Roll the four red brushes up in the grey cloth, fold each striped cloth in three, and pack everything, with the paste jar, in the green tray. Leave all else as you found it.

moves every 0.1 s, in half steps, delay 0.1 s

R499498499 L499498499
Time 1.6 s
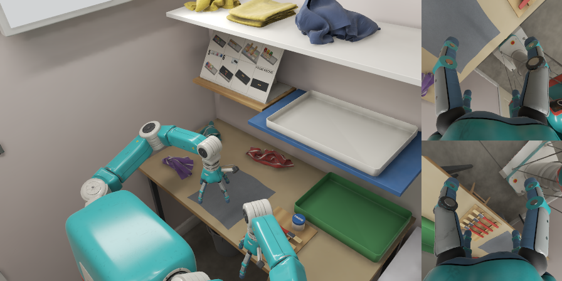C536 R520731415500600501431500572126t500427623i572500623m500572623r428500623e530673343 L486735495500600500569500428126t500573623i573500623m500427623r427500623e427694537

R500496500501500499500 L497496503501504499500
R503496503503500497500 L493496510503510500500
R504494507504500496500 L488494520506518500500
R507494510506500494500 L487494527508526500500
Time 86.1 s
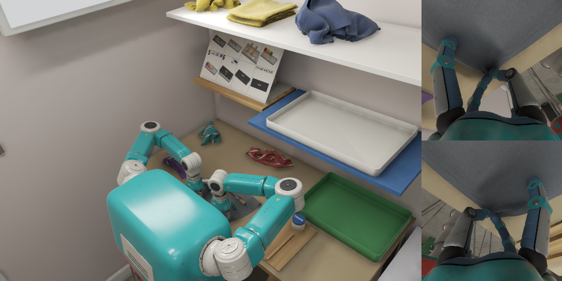C536 R491778501500600500569500427000t500494621i576500622m500505620r425500622e551712464 L463778531500600500569499428000t500503621i575500622m500492620r416500618e411721583

R518454516 L515454516
R521456519 L519456517
R522460520 L522460520
R524464522 L525464523
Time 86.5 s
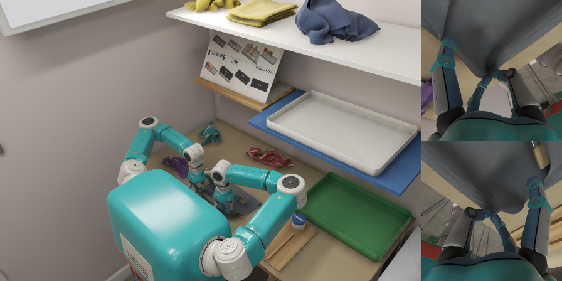C536 R495769505500600499569500427000t500494621i576500622m500505620r425500622e553707463 L467769535500600500569499428000t500503621i575500622m500492620r416500618e411715583

R526466525 L526466525
R528468526 L528468526
R529472527 L529472527
R532476530 L532476530
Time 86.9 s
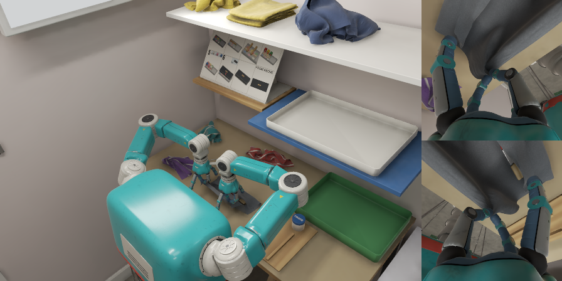C536 R501762511500600499569500427000t500494621i576500622m500505620r425500622e553704462 L473762541500600500569499428000t500503621i575500622m500492620r416500618e413712583

R533482532 L533480532
R533486532501500499500 L533486532
R529490527 L531490529
R526492525 L526490525
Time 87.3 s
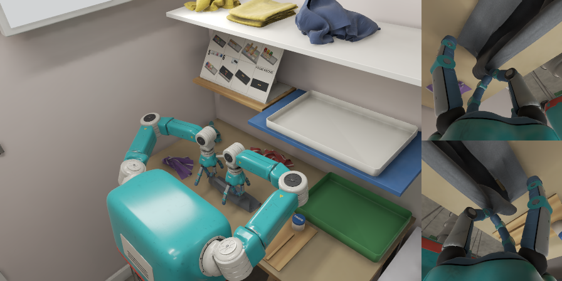C536 R509759518500600500569500427000t500494621i576500622m500505620r425500622e553704462 L481759548500600499569500428000t500503621i575500622m500492620r416500618e416711582

R519492517 L519492517
R514494512 L513494510
R506496506 L506496506
hold
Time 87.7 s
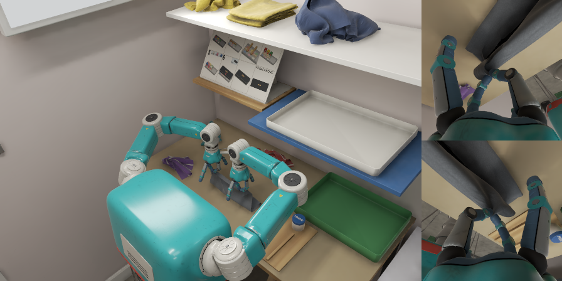C536 R512759522500600500569500427000t500494621i576500622m500505620r425500622e553704462 L484758551500600500569500428000t500503621i575500622m500492620r416500618e418711582

hold
hold
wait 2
R506500503 L504500504
R513502510 L513502510
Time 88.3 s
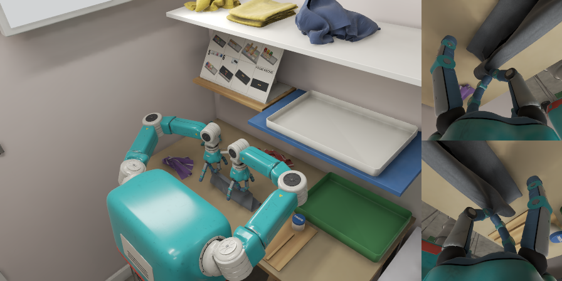C536 R512759522500600500569500427000t500494621i576500622m500505620r425500622e553704462 L484759552500600500569500428000t500503621i575500622m500492620r416500618e418711582

R519508517 L519506517
R525510523 L524510522
R526510525 L526510525
R525510523 L526510525e514502497
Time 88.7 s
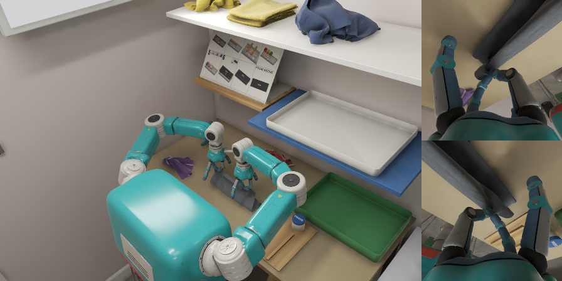C536 R518761527500600500569500427000t500494621i576500622m500505620r425500622e552706463 L489761557500600500569500428000t500503621i575500622m500492620r416500618e421713582

R524512522 L525512523
R522514523 L524514522
R522516523 L522518520
R522520520 L522520520
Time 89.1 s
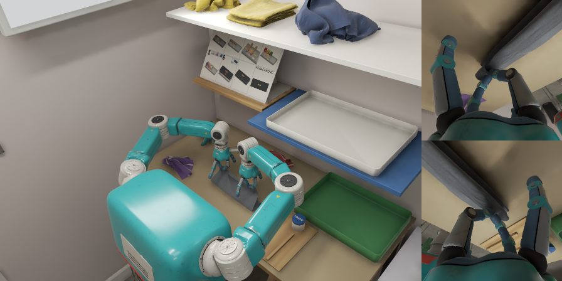C536 R523765532500600500569500427000t500494621i576500622m500505620r425500622e550708465 L495765562500600500569500428000t500503621i575500622m500492620r416500618e424714581

R522520520 L522518520
R522520520 L522518520
R521520519 L521520519
R519522517 L519522517
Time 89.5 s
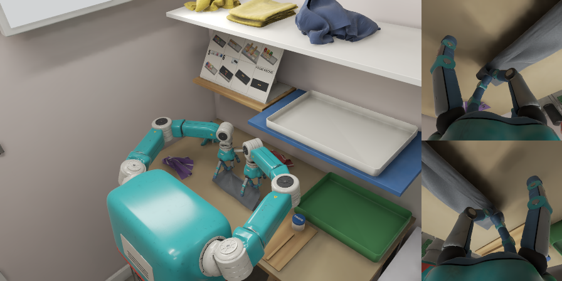C536 R528770537500600500569500427000t500494621i576500622m500505620r425500622e548712467 L500770567500600500569500428000t500503621i575500622m500492620r416500618e428717580

R517520517 L518520516
R515516516 L515516516
R511512512 L511512512
R508508506 L507508507
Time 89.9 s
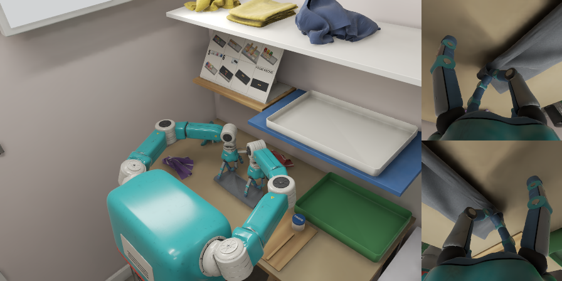C536 R532774540500600500569500427000t500494621i576500622m500505620r425500622e545715469 L504774570500600500569500428000t500503621i575500622m500492620r416500618e431719579

hold
R500498500
hold
hold
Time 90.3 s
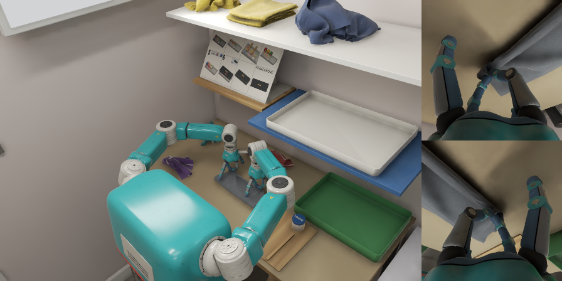C536 R532775541500600500569500427000t500494621i576500622m500505620r425500622e544715470 L504775571500600500569500428000t500503621i575500622m500492620r416500618e431720579

hold
hold
R501496496m500484489r499500500 L499498501t500488492m500516490
R504498496t500502497i505500497m500494495r494500497 L496498504t500498497i505500498m500506496r496500497
R506500494t500484502i513500493m500515502r486500492 L496498507t500518502i512500494m500487502r493500495
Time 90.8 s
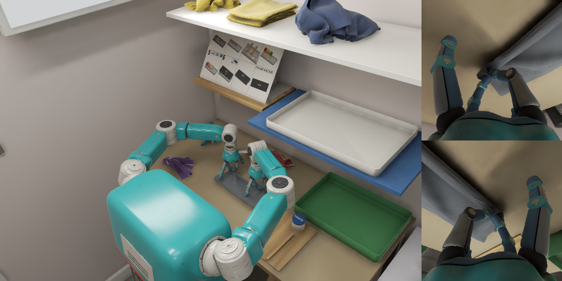C536 R533775540500600500569500427000t500494621i576500622m500505620r424500622e545715469 L504775571500600500569500428000t500503621i575500622m500492620r416500618e431720579

R506498494t500475502i515500491m500530503r485500491 L496498507t500531502i516500491m500473503r488500491
R504498496t500472502m500531504r487500491 L497498506t500528502m500471504
R504498496i510500492m500521502r491500493 L496498504t500518500i509500493m500480502
R504498496t500492500r494500495 L494498506t500507500i506500495m500491501r497500497
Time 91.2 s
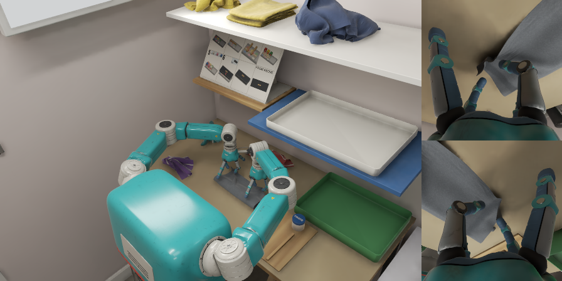C536 R534775540500600500569500427050t500468623i590500614m500531623r409500613e546715469 L503775572500600500569500428050t500532623i591500613m500469623r407500611e430720579

R506498494 L494498506i505500496m500497500r497500497
R506498494r498500498 L497498506r497500497
R507498496 L497498506r497500497
R504498496 L497498506
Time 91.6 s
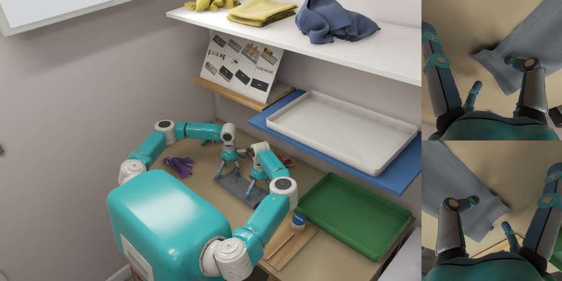C536 R535775539500600500569500427060t500463623i595500609m500536623r404500609e547715468 L502775574500600500569500428060t500536623i596500609m500464623r407500611e429720579

R504494496 L496496504r497500497
R503478492 L497486503
R500460483 L496472501
R501452460500508500500 L494458500500502500500
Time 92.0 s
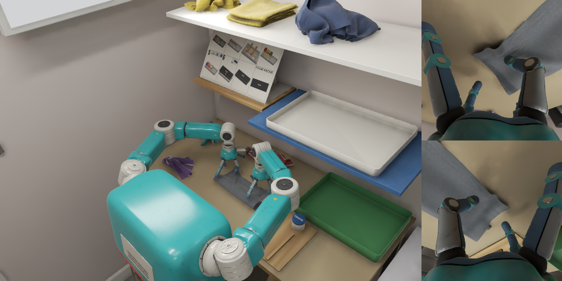C536 R536773538500600500569500427060t500463623i596500609m500536623r404500608e550713466 L502774575500600500569500428060t500536623i596500609m500463623r407500611e429719580

R503454439500516500500 L493454496500506500500
R507462424500522500500 L493464487500512500500
R509474417500524500500 L490478481500516500500
R507480412499526501500 L489488477500516500500
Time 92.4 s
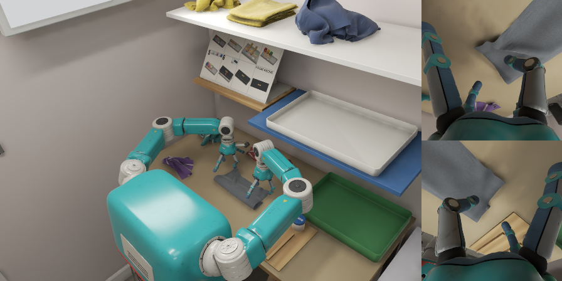C536 R538764524501600500559500419060t500463623i596500609m500536623r404500608e562707453 L501766573500600500564500423060t500536623i596500609m500463623r407500611e427715580

R507480412499528501500 L491490479500518500500
R507480412500528500500 L491490479500518500500
R506480414500526500500 L491490479500518500500
R506480414499526501500 L492490477500518500500
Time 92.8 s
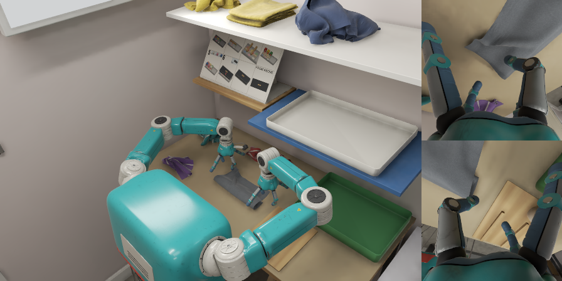C536 R540761505500600501541500409060t500463623i596500609m500536623r404500608e571704437 L499765569500600500553500415060t500536623i596500609m500463623r407500611e426714580

R507480412497528500500 L492490477500518500500
R509482414497528500500 L491490479500518500500
R507482415500526500500 L491490479500516500500
R506482422500522500500e508476428 L491490479500516500500
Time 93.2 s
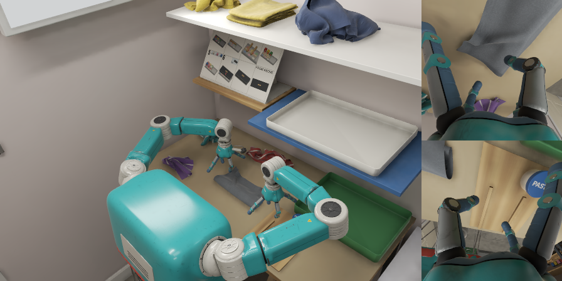C536 R542757486500600500521500402060t500463623i596500609m500536623r404500608e576700420 L497763564500600500541500409060t500536623i596500609m500463623r407500611e426714581

R506484434499520501500e504480438 L493492481500514500500
R502486451499516501500 L493494487500510500500
R502490465500510500500 L496496490500506500500
R502494482499506499500
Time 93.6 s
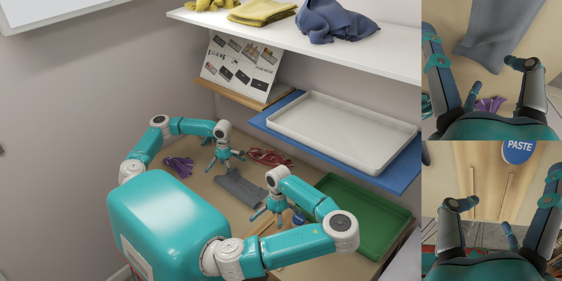C536 R543754473500600500508500400060t500463623i596500609m500536623r404500608e577697408 L496762561500600500533500406060t500536623i596500609m500463623r407500611e425713581

L499496499
hold
hold
Lr498500498
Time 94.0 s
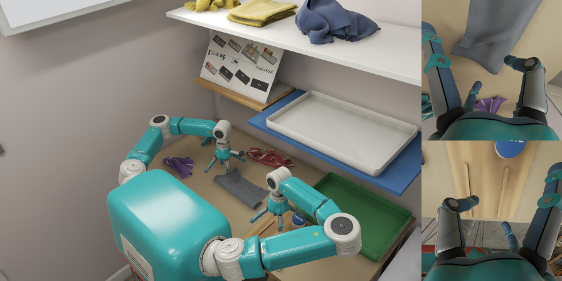C536 R544754472500600499506499400060t500463623i596500609m500536623r404500608e577697408 L496762561500600500532500405060t500536623i596500609m500463623r407500612e425713581

Lt500506502i497500503m500495502r501500501
Lt500517503i490500507m500483503r508500505
Lt500527502i482500512m500472502r515500509
Lt500529498i481500511m500470498r517500509
Lt500519497i486500507
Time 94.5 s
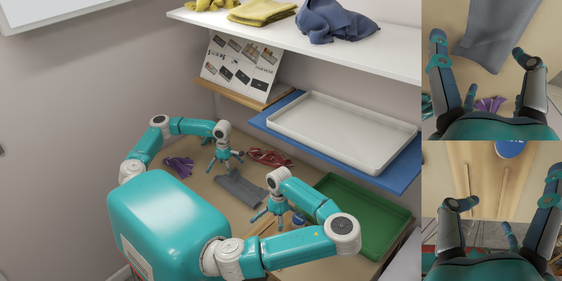C536 R544754472500600499506499400060t500463623i596500609m500536623r404500608e577697408 L496762561500600500532500405112t500563626i581500619m500438626r420500620e425713581

Lt500510497m500489497r507500503
Lt500504499
hold
L500496497500502500500t500495501i495500501m500504500r506500501
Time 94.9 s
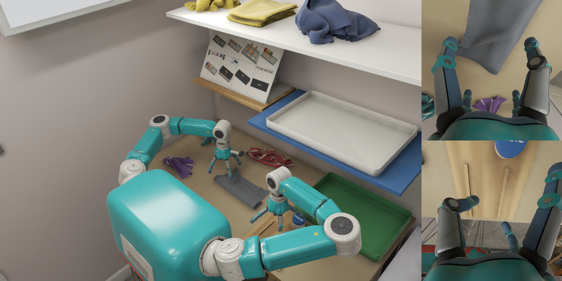C536 R544754472500600499506499400060t500463623i596500609m500536623r404500608e577697408 L496762561500600500532500405126t500573623i573500623m500428623r427500623e425713581

L506498486500506500500t500488500i488500501m500512500r512500501
L515502472500512500500t500495502i492500503m500507503r508500503
L526504458500518500500t500501499i499500499m500500499r501500499
L534506448500522500500t500500499i498500499m500502499r502500499
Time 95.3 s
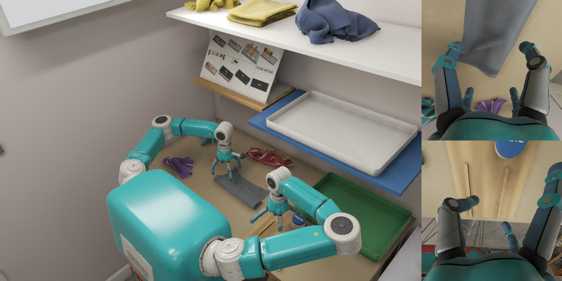C536 R544754472500600499506499400060t500463623i596500609m500536623r404500608e577697408 L499763555500600500524500403118t500566625i565500625m500435625r435500625e430714579

L535506444500524500500t500499499i499500499m500501499r501500499
L534506443499526499500t500496499i497500499m500503499r503500499
L534508445499526499500t500496500i497500500m500502500
L532514450500522500500t500493501i490500501m500510501r510500501
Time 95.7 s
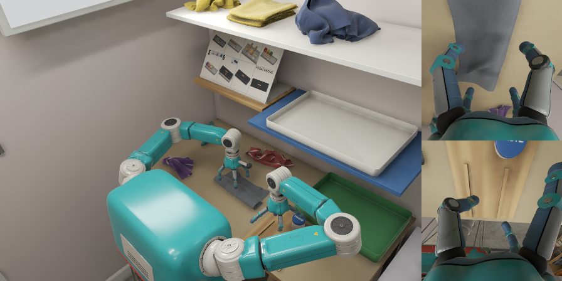C536 R544754472500600499506499400060t500463623i596500609m500536623r404500608e577697408 L507765543500600499505499400111t500563623i562500623m500438623r439500623e441716575

L520532464501514499500t500498500i499500500m500501500r501500500
L509550480501508499500t500496501i493500501m500507501r508500501
L502554493t500501499i503500499m500497499r497500499
L500548500
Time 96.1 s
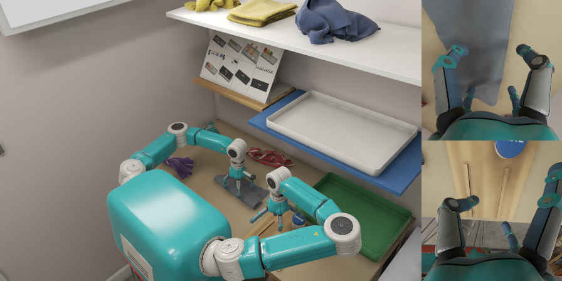C536 R544754472500600499506499400060t500463623i596500609m500536623r404500608e577697408 L511775538500600500498500400102t500559624i556500624m500443624r444500624e446721572

L499536499r495500499
L499524499
L499510499
Li501500500
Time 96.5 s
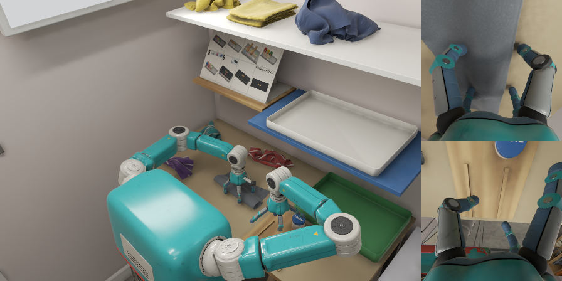C536 R544754472500600499506499400060t500463623i596500609m500536623r404500608e577697408 L511781538500600500498500400107t500560623i560500623m500440623r440500623e445724572

hold
hold
L499498499t500494500i495500500m500504500r505500500
Lt500487500i488500500m500512500r513500500
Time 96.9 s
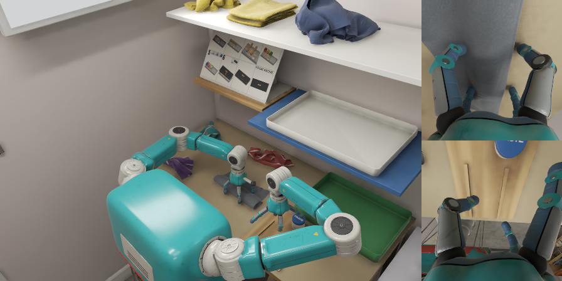C536 R544754472500600499506499400060t500463623i596500609m500536623r404500608e577697408 L511781538500600500498500400106t500559623i560500623m500440623r440500623e445724572

Li488500500m500512500r513500500
Li488500500m500512500r513500500
Lt500496500i488500500m500512500r512500500
Lt500497500i488500500m500512500r512500500
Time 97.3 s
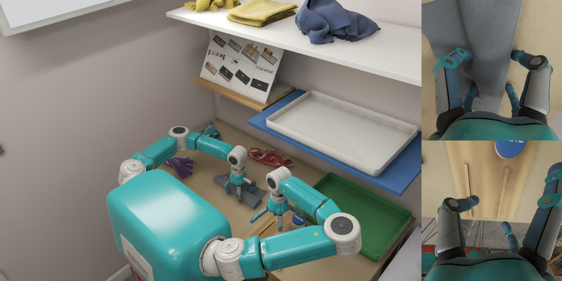C536 R544754472500600499506499400060t500463623i596500609m500536623r404500608e577697408 L511781538500600500498500400080t500547623i546500623m500454623r456500623e445724572

Lt500495500i488500500m500512500r512500500
Lt500493500i488500500m500512500r512500500
Lt500488500i488500500m500512500r512500500
Lt500488500i488500500m500513500r512500500
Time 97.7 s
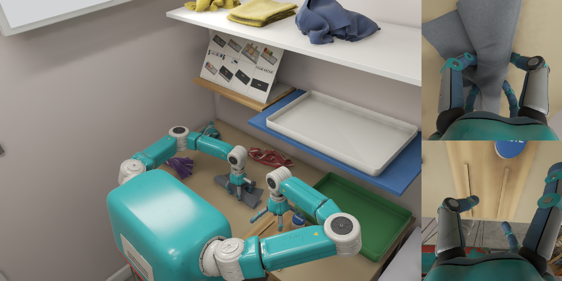C536 R544754472500600499506499400060t500463623i596500609m500536623r404500608e577697408 L511781538500600500498500400066t500542623i536500624m500463624r466500624e445724572

L499500499t500499500i497500499m500503499r505500499
Lt500494499i488500497m500511497r511500497
L497502500499500501500t500488497i481500494m500518494r519500493
Lt500485496i477500493m500522493r522500492
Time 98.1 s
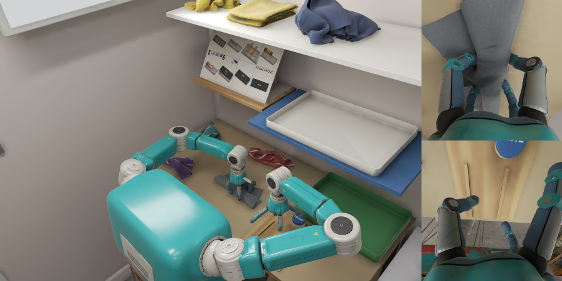C536 R544754472500600499506499400060t500463623i596500609m500536623r404500608e577697408 L511781538500600500498500400061t500540623i535500624m500465623r467500624e445724572

Lr522500492
hold
hold
hold
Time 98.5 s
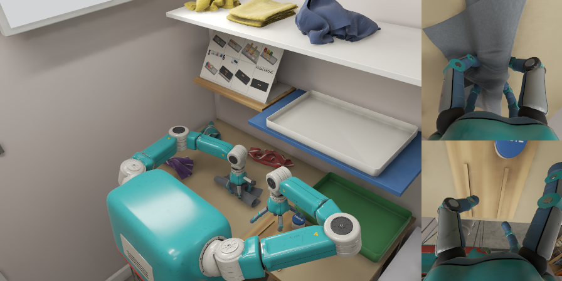C536 R544754472500600500506499400060t500463623i596500609m500536623r404500608e577697408 L511780539500600500498500400053t500535622i532500623m500469622r471500623e445724572

hold
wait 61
L497504497
L497498497
L497492497
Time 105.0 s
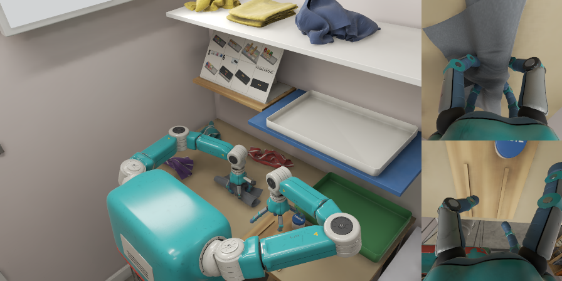C536 R544754472500600499506499400060t500463623i596500609m500536623r404500608e577697408 L511780538500600500498500400052t500534622i532500623m500469622r471500623e445724572

L499484499
L499476499
L499472499
L499472499
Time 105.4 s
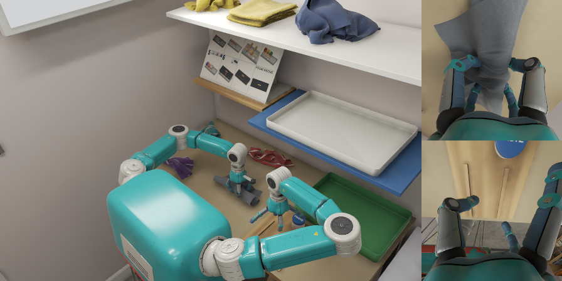C536 R544754472500600499506499400060t500463623i596500609m500536623r404500608e577697408 L510776538500600500498500400051t500534622i531500623m500470622r471500623e445722572

L500472500
L500472500
L499472499
L499474499
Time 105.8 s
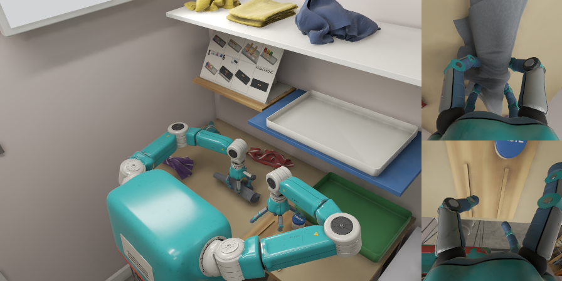C536 R544754472500600499506499400060t500463623i596500609m500536623r404500608e577697408 L510771538500600500498500400051t500534622i531500623m500470622r471500623e445719572

L499476499
L499478499
L499482499
L499488501
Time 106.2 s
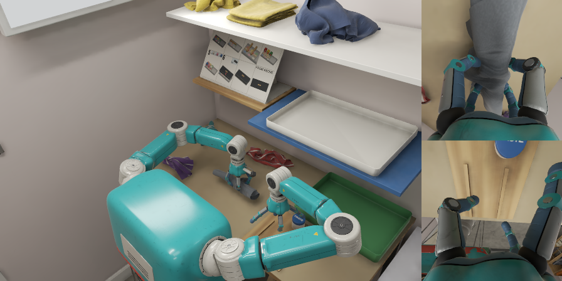C536 R544754472500600499506499400060t500463623i596500609m500536623r404500608e577697408 L510767538500600500498500400051t500534622i531500623m500470622r471500623e446717572

L499492501
hold
hold
hold
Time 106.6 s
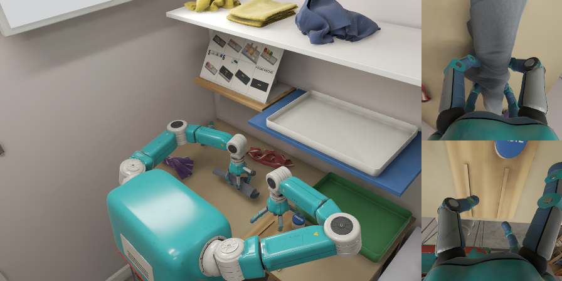C536 R544754472500600499506499400060t500463623i596500609m500536623r404500608e577697408 L510766539500600500498500400051t500534622i531500623m500470622r471500623e446717572

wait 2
L499496499496500504500
L499494499491500508500
L499492496487500512500
L499492496486500517500
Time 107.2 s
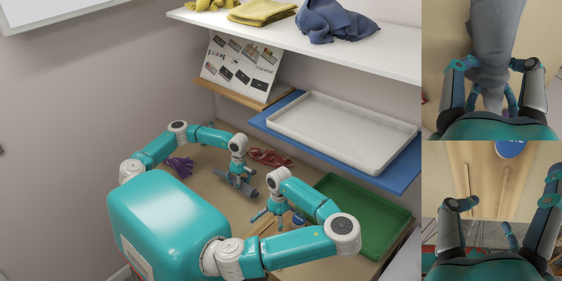C536 R544754472500600499506499400060t500463623i596500609m500536623r404500608e577697408 L510766538494600494498494400051t500534622i531500623m500470622r471500623e447717572

L497492497484502518500
L499490499483500517500
L497490497484500518500
L497492497484500518500
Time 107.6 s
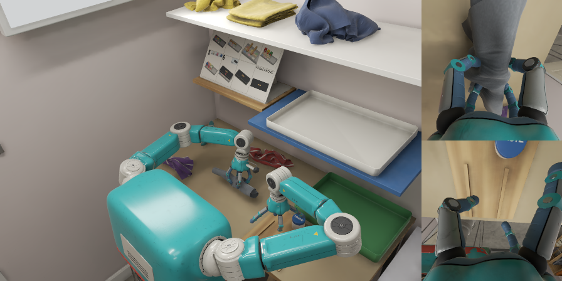C536 R544754472500600499506499400060t500463623i596500609m500536623r404500608e577697408 L510764538481596481499481402051t500534622i531500623m500470622r471500623e450718569

L499492499484500518500e516492488
L499494499484500518500e516484488
L504502504487500512500
L511514509491500508500e519500485
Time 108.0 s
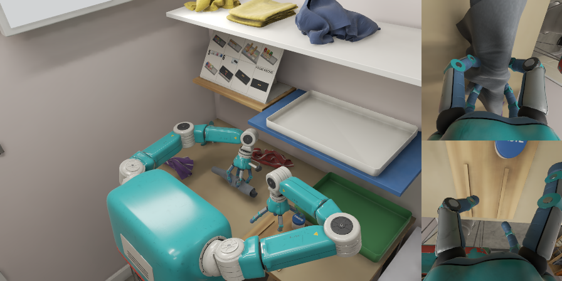C536 R544754472500600499506499400060t500463623i596500609m500536623r404500608e577697408 L510764538469590470502470405051t500534622i531500623m500470622r471500623e454717567

L514522514496500504500e519496485
L517524514499500501500e519502485
L517526517
L517526517501500499500
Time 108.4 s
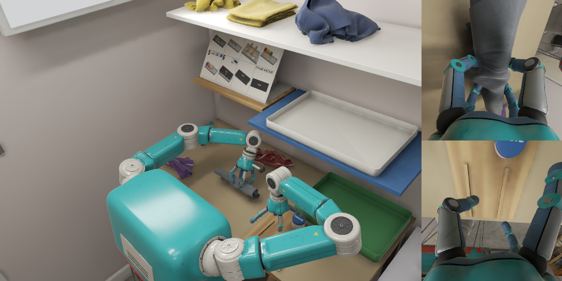C536 R544754472500600499506499400060t500463623i596500609m500536623r404500608e577697408 L513770541467589468503467406051t500534622i531500623m500470622r471500623e458718563

L519522517504500496500
L519520517507500493500
L522516520512500489500
L522514520514500483500
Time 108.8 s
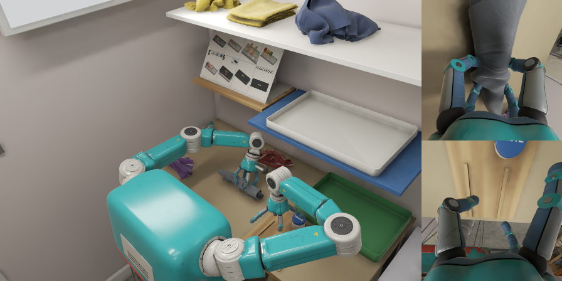C536 R544754472500600499506499400060t500463623i596500609m500536623r404500608e577697408 L518775546472592473502472404051t500534622i531500623m500470622r471500623e460719561

L524512522516500482500
L524510522516500485500
L525506523514500486500
L525504523513500485500
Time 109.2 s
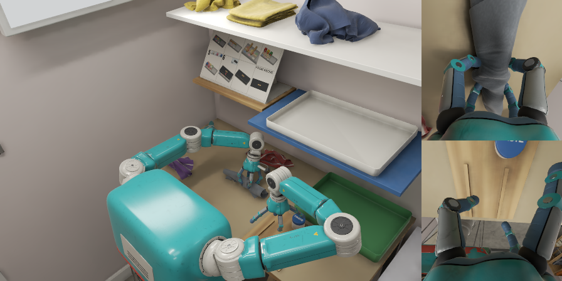C536 R544754472500600500506499400060t500463623i596500609m500536623r404500608e577697408 L524778551483597484499483401051t500534622i531500623m500470622r471500623e460718561

L525500523512500486500
L526500525510500487500
L526502525510500487500
L525502523512500489500
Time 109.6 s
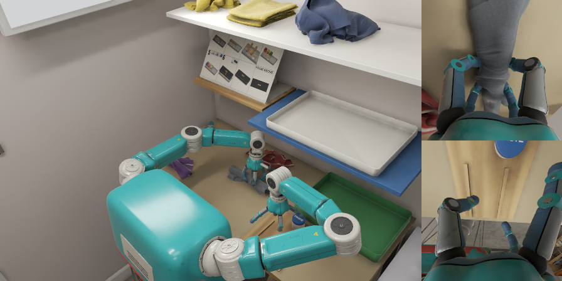C536 R544754472500600500506499400060t500463623i596500609m500536623r404500608e577697408 L530779556492599492498492400051t500534622i531500623m500470622r471500623e461718560

L522502523512500489500
L521502519509500489500
L515500516506500492500
L511500512504500493500
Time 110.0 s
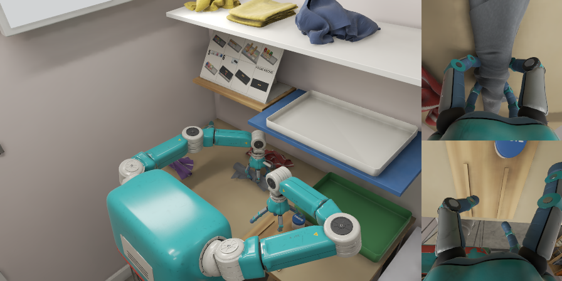C536 R544754472500600500506499400060t500463623i596500609m500536623r404500608e577697408 L534779561499600499498499400051t500534622i531500623m500470622r471500623e462718559

L506500506
L501500501
hold
hold
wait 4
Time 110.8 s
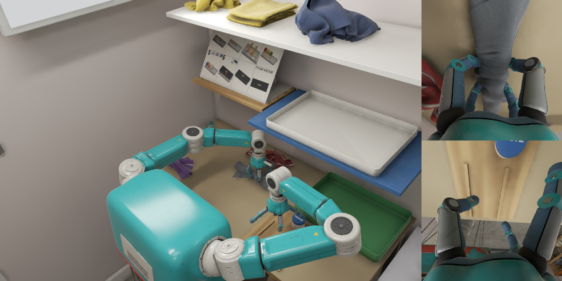C536 R544754472500600500506499400060t500463623i596500609m500536623r404500608e577697408 L535779562500600500498500400051t500534622i531500623m500470622r471500623e462718559

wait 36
Lt500493499i485500495m500513496r515500495
Lt500505501i501500500m500498501r499500500
Lt500518502i519500501m500480502r479500501
Lt500522501i526500500m500474501r473500500
Lt500519500i524500499m500473499r472500499
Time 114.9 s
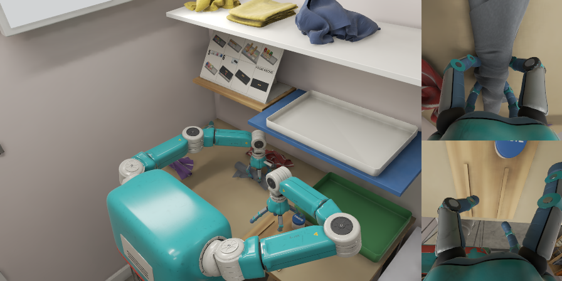C536 R544754472500600499506499400060t500463623i596500609m500536623r404500608e577697408 L535779562500600500498500400071t500544624i539500624m500461624r462500624e462718559

Lt500509499i513500498m500486498r486500498
Lt500503499i505500499m500495499r495500499
Li501500500
Lm500501500
